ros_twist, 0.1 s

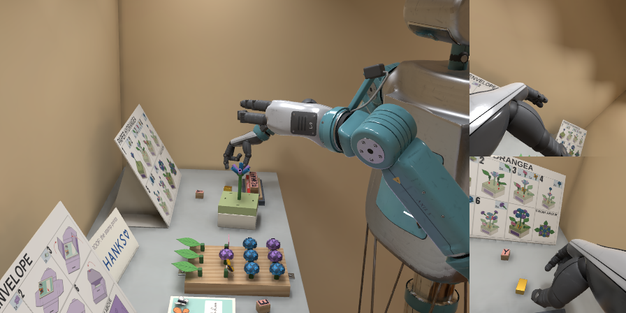R 306 -699 80, 30 29 -91, 69 -72 0, 26, tips 15 18 124, 15 75 125, 6 43 74. L 495 131 498, -19 -97 -13, -98 19 1, 96, tips 15 12 123, 21 -106 124, 4 -106 125. Base. Camera 825 931 705, -29 -90 -32, -96 29 4

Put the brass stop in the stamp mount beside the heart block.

right_twist: {linear: {x: -0.009, y: -0.011, z: -0.019}, angular: {x: 0.05, y: -0.05, z: 0.77}}
right_gripper: {position: 0.026}
right_thumb: {thumb_x: 0.000, thumb_y: 0.000, thumb_z: 0.000}
right_index: {index_x: 0.000, index_y: 0.000, index_z: 0.000}
right_middle: {middle_x: 0.000, middle_y: 0.000, middle_z: 0.000}
left_twist: {linear: {x: 0.000, y: 0.000, z: 0.000}, angular: {x: 0.00, y: 0.00, z: 0.00}}
left_gripper: {position: 0.096}
left_thumb: {thumb_x: 0.000, thumb_y: 0.000, thumb_z: 0.000}
left_index: {index_x: 0.000, index_y: 0.000, index_z: 0.000}
left_middle: {middle_x: 0.000, middle_y: 0.000, middle_z: 0.000}
cmd_vel: {linear: {x: 0.000, y: 0.000}, angular: {z: 0.00}}
